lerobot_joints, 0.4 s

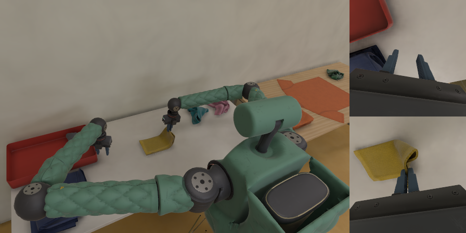R joints 85 31 -98 106 83 -75 78, 713 10 911, 0 11 -99, -3 -99 -11, 5. L joints 99 73 -111 114 87 -77 9, 665 468 945, 0 -1 -100, -52 -85 1, 43. Torso joints 704. Base. Camera -257 599 1990, 64 -41 -65, -48 -88 9
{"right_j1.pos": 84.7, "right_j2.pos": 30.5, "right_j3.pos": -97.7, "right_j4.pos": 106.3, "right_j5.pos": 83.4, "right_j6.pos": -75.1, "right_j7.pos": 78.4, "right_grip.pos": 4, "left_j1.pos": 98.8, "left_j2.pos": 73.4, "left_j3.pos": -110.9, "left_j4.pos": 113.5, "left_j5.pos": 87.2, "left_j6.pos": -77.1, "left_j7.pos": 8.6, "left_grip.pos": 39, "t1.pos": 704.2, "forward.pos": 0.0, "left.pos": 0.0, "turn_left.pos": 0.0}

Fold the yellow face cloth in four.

{"right_j1.pos": 88.5, "right_j2.pos": 17.6, "right_j3.pos": -101.1, "right_j4.pos": 98.5, "right_j5.pos": 85.5, "right_j6.pos": -87.1, "right_j7.pos": 83.5, "right_grip.pos": 0, "left_j1.pos": 101.2, "left_j2.pos": 77.2, "left_j3.pos": -112.4, "left_j4.pos": 111.7, "left_j5.pos": 87.6, "left_j6.pos": -78.0, "left_j7.pos": 9.8, "left_grip.pos": 39, "t1.pos": 705.8, "forward.pos": -0.1, "left.pos": 0.0, "turn_left.pos": 0.0}
